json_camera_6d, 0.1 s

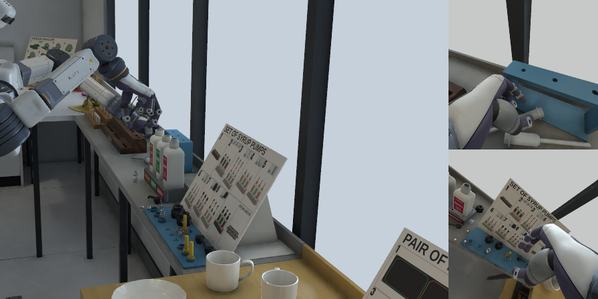R -227 -71 1627, -3 97 25, 93 -6 36, 38, tips 15 21 125, 23 73 125, 7 73 125, -10 40 66, -21 39 59. L -248 -16 2362, 49 87 -5, -45 20 -87, 15, tips 15 -25 124, 15 -68 125, 6 -43 74, -10 -40 66, -21 -39 59. Base. Camera 659, 4 -97 -25
{"right": {"position": [-0.227, -0.071, 1.627], "rotation": [-0.366, -0.244, 0.898, 0.930, -0.064, 0.361], "gripper": 0.038, "thumb": [0.015, 0.021, 0.125], "index": [0.023, 0.073, 0.125], "middle": [0.007, 0.073, 0.125], "ring": [-0.010, 0.040, 0.066], "little": [-0.021, 0.039, 0.059]}, "left": {"position": [-0.248, -0.016, 2.362], "rotation": [0.746, -0.444, -0.496, -0.454, 0.205, -0.867], "gripper": 0.015, "thumb": [0.015, -0.025, 0.124], "index": [0.015, -0.068, 0.125], "middle": [0.006, -0.043, 0.074], "ring": [-0.010, -0.040, 0.066], "little": [-0.021, -0.039, 0.059]}, "base": [0.000, 0.000, 0.000]}

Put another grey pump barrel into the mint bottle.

{"right": {"position": [-0.227, -0.071, 1.627], "rotation": [-0.366, -0.244, 0.898, 0.930, -0.064, 0.361], "gripper": 0.038, "thumb": [0.015, 0.021, 0.125], "index": [0.023, 0.073, 0.125], "middle": [0.007, 0.073, 0.125], "ring": [-0.010, 0.040, 0.066], "little": [-0.021, 0.039, 0.059]}, "left": {"position": [-0.247, -0.007, 2.364], "rotation": [0.748, -0.442, -0.496, -0.456, 0.201, -0.867], "gripper": 0.015, "thumb": [0.014, -0.025, 0.124], "index": [0.015, -0.068, 0.125], "middle": [0.006, -0.043, 0.074], "ring": [-0.010, -0.040, 0.067], "little": [-0.020, -0.039, 0.059]}, "base": [0.000, 0.000, 0.000]}
